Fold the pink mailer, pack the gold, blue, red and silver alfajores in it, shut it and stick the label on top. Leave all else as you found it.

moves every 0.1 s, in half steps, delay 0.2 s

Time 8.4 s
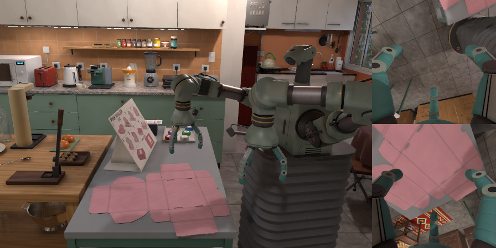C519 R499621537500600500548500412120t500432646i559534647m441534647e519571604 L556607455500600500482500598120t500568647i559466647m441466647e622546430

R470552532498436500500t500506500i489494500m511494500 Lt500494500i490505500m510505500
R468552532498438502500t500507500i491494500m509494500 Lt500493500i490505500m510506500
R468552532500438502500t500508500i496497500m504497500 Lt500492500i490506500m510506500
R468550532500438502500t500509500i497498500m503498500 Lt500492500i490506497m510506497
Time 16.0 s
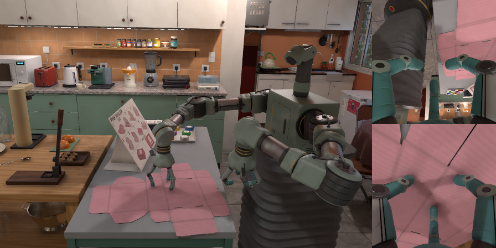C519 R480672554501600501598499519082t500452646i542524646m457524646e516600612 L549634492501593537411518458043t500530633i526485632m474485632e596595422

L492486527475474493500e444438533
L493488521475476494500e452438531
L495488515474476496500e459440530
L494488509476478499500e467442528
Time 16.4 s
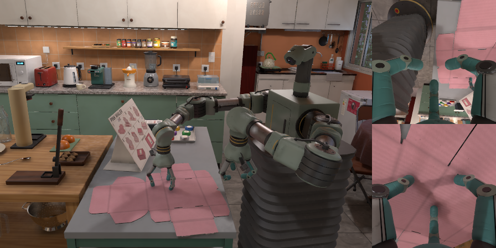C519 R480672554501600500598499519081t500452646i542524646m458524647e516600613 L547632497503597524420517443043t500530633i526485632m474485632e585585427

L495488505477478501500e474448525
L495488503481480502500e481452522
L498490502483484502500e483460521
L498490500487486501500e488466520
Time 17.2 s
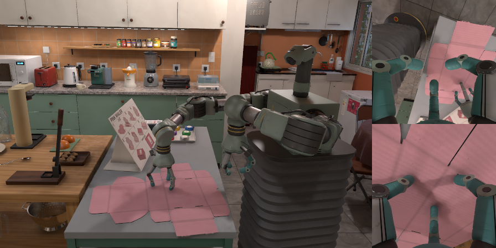C519 R480672554501600500598499519081t500452646i542524646m458524647e516600613 L546629498500600502435502424043t500530633i526485632m474485632e577569435

hold
hold
L493516540500494502500
L487534577499488504500
L483548609501482506500
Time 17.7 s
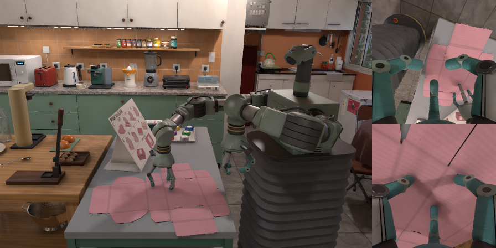C519 R480672554501600500598499519081t500452646i542524646m458524647e516600613 L545629498500600500436500423043t500530633i526485632m474485632e577568436

L480552619500482508500
L482552619500480508500
L482552619500480508500
L483552617501480506500
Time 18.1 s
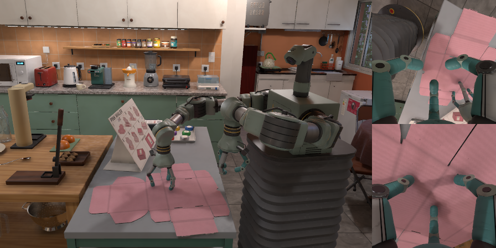C519 R480672554501600500598499519081t500452646i542524646m458524647e516600613 L543636512497600500443498418043t500530633i526485632m474485632e563571446

L483554617503482507500e424536613
Rm493501500 L483554617503482507500e433540612
L481554617500482508500
L481552615500480508500
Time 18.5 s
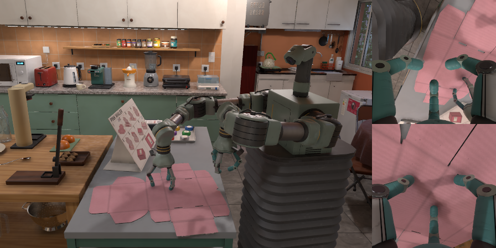C519 R480672554501600500598499519081t500452646i542524646m458524647e516600613 L539645532494600499453496412043t500530633i526485632m474485632e548577464

L482554611500480508500
Rm494501501 L488552585
L490552557501492504500
Rt500500501i503500502 L493552525502496502500
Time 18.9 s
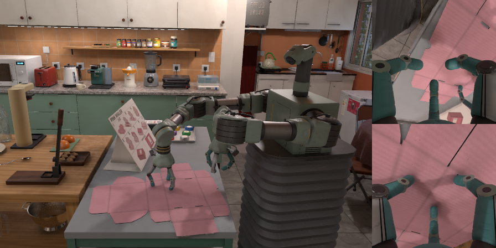C519 R480672554501600500598499519082t500452646i542524646m457524646e516600612 L536654551490599498463494407043t500530633i526485632m474485632e539584484

Rm495502502 L496552509
L496552499
Rm496501501 L497550497
Ri504500501 L498536498
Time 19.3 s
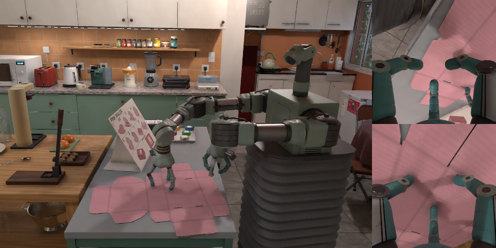C519 R480672554501600500598499518081t500452647i541524647m457524646e516600612 L534663559488599498467494406043t500530633i526485632m474485632e536591492

hold
hold
Rt500499499
hold
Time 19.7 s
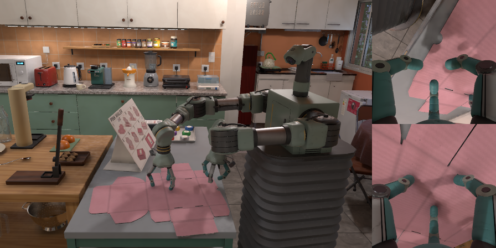C519 R480672554501600500598499518081t500452647i542524647m457524647e516600612 L534670558488599498467494406043t500530633i526485632m474485632e536596492

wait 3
L500498498
hold
hold
Ri504501501
Rm496502501
hold
hold
L500516498500500502500
Rm496501501 L500530498499500504500
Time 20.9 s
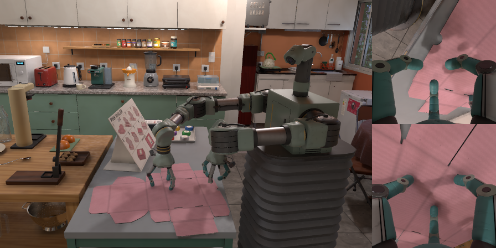C519 R480672554501600500598499518082t500451646i542525647m458525647e516600612 L534670558488599498467494406043t500530633i526485632m474485632e536596491

L498538498
L496530499
L494518499
L494508499
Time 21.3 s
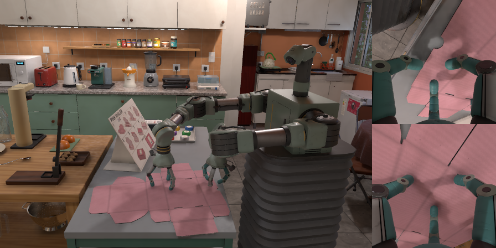C519 R480672554501600500598499518082t500451646i542524647m458524647e516600612 L534675558487599497467493406043t500530633i526485632m474485632e536599492

L488502497
L482500496499500504500
L484496497497500516500i501499502
L492490498494500529500
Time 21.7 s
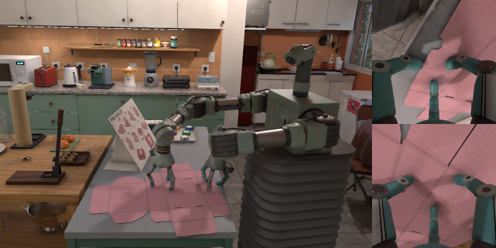C519 R480672554501600500598499518082t500451646i542524647m458524647e516600612 L533676558487599498467493406043t500530633i526485632m474485632e537600492

L498488498492498539500
L500486500493498543500i497502501
L500482500493500540500i496502501e493464550
L498478500494500536500i495503500
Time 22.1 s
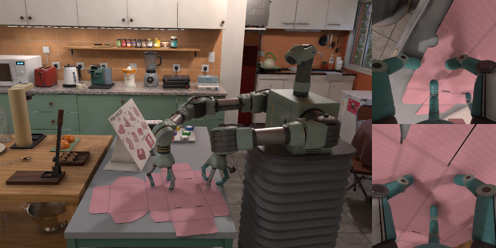C519 R480672554501600500598499518082t500451646i542524647m458524647e516600612 L531674557472596494469485406046t500530633i529483633m474485632e536597494

L494468499496500530500
L490456498496500526500i492504498
L482448496i490505497
Rt500501500m496502500 L475444494i488506496
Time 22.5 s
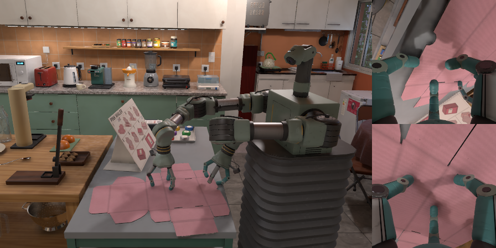C519 R480672554501600500598499518082t500451646i542524647m458524647e516600612 L531671557454589492472477407048t500530633i532482635m474485632e535592502

L465444492
Ri504501501 L463448492i500500499
L453458492501500494500i503499501
L445474490503500486500i504498501
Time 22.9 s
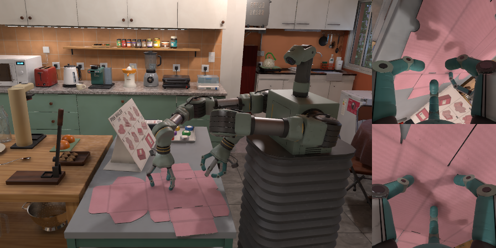C519 R479672554501600500598499518082t500451646i542524646m457525646e516600612 L527662557450586491473475407041t500530633i522487632m474485632e535584502

Rm497502501 L437488488504500480500
L436498486505500479500
L436504486503500484500
Ri504501501 L435510488e502512480
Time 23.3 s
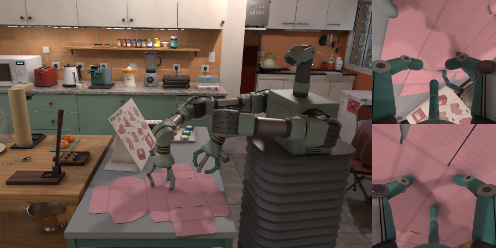C519 R479672554501600500598499518082t500451646i542524646m457524646e516600612 L518658555456590492472478407043t500530633i525485633m474485632e536582495

L437518488
L439528489
Rm497502502 L451538491
L461544492
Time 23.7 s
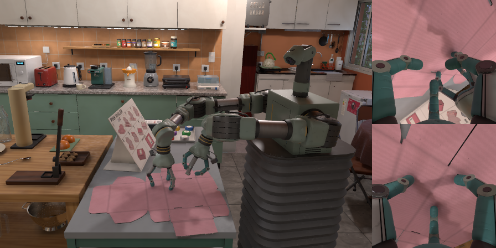C519 R479672554501600500598499518082t500451646i543524646m457525646e516600612 L507660553461592493471481406044t500530633i526485633m474485632e537584491

Rm498502502 L475544494
L482538496
L490526498
Ri503501502 L498512500
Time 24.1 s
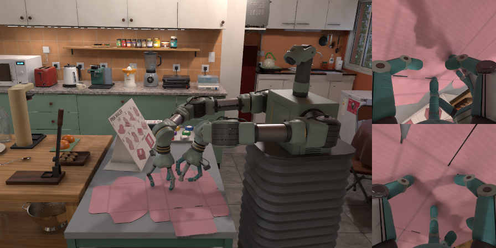C519 R479672554501600500598499518082t500451646i543524646m458524647e516600613 L500667552462592493471481406044t500530633i526485633m474485632e537590490

L506488501
L516464503
L531442507
L551436509
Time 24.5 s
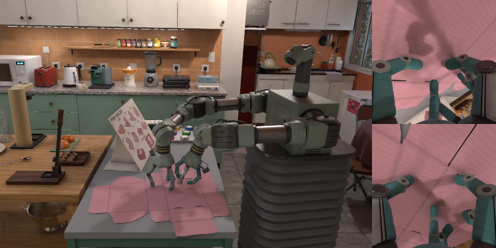C519 R479672553501600500598499518082t500451646i543524647m458524647e516600613 L500669552461592493471481406044t500530633i526485633m474485632e536592491

L569446513
L581464515498500502500
L581480515496500507500
L571484513497500512500
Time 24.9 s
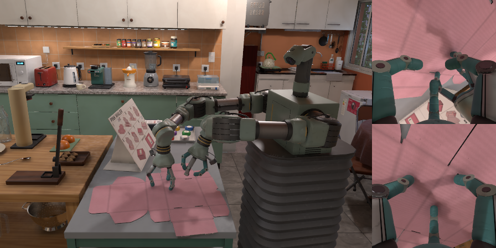C519 R479672554501600500598499518082t500451646i543524647m458524647e516600612 L508659553461592493471481406044t500530633i526485633m474485632e537585490

L543472507500500498500
L517458498504498480500
Rm497502500 L498456473509490469500e513482448
L493466447515482468500
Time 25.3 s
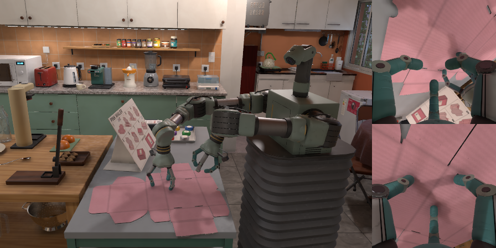C519 R480672554501600500598499518082t500451646i542524647m458524647e516600612 L519656555459591493471479407044t500530633i526485633m474485632e537582494

Ri503502501m498502500 L496482423519474471500
L500492416520470476500
L500498434514478485500
hold
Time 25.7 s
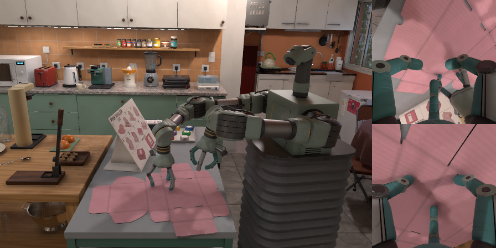C519 R479672554501600500598499518082t500451646i542524647m457524647e516600612 L518651549474596496477490403044t500530633i526485633m474485632e539580483

Ri502501501
L502500502500498498500
hold
hold
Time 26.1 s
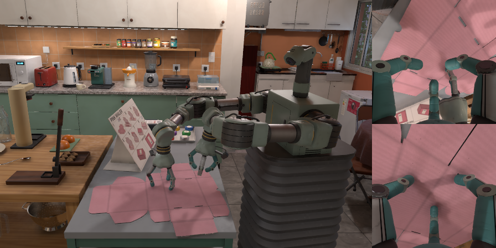C519 R479672553501600500598499518082t500451646i543524647m458525646e516600612 L519651540480598500485497401044t500530633i526485633m474485632e543583473

L500498500
L500498482503494497500
L500498453508484490500
L500500422514472485500
L500500406518466481500
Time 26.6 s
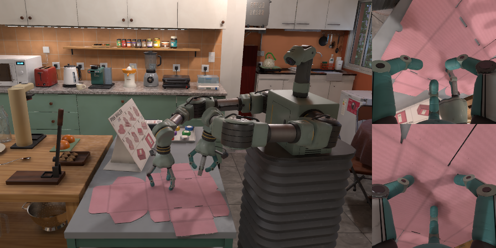C519 R479672554501600500598499518082t500451646i542524646m457524646e516600612 L519651540481598500487498401044t500530633i526485633m474485632e543583472

Rm499501502 L499500400521464480500
L499500400521464478500
L501500418516470481500
L500500451
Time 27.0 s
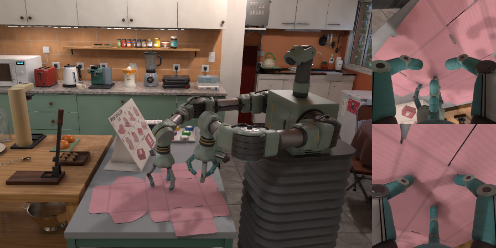C519 R479672553501600500598499518082t500451646i543524646m458525646e516600612 L519651526490599507504507400044t500530633i526485633m474485632e550587457

hold
Ri501502501
Rm497502501
Ri500502501
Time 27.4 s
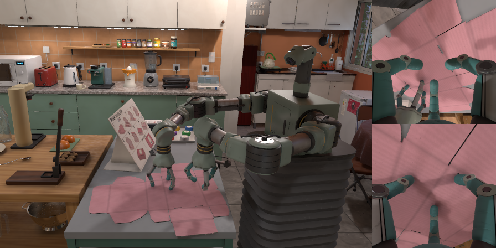C519 R480672553501600500598499519082t500451646i543524647m459524647e516600613 L519651516497599514518514403044t500530633i526485633m474485632e557590448

hold
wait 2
Rm497501500 L501498504
hold
hold
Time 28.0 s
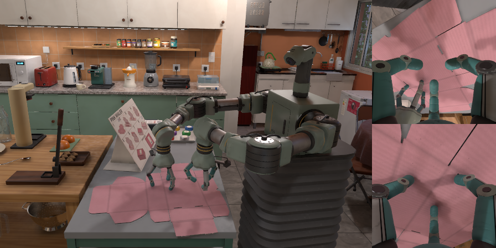C519 R479672553501600500598499519082t500451646i543525647m458525647e516600613 L519651516497599513518514403044t500530633i526485633m474485632e557590448

Ri500501501
hold
hold
L508506537495512503500
L517514573490526506500
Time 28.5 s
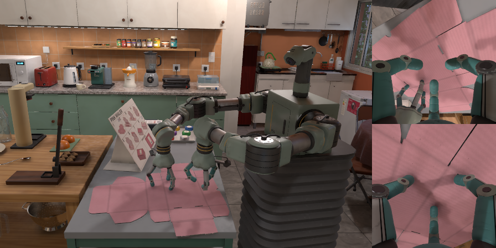C519 R479672554501600500598499519082t500451646i542524646m457524646e516600612 L519651516497599513518514403044t500530633i526485633m474485632e557590449

L525520604486536509500
Rm498501502 L527520612485540511500
L529520613485540511500
L529520611485540511500
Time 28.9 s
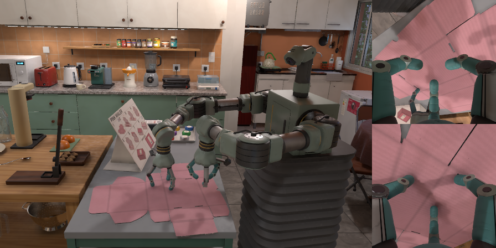C519 R479672553501600500598499519082t500451646i543524646m457524646e516600612 L522654527495600509504509400044t500530633i526485633m474485632e552590456

L529522611483538511500e447486622
L528522606485538511500
L529530592488532508500
L533542573491526504500
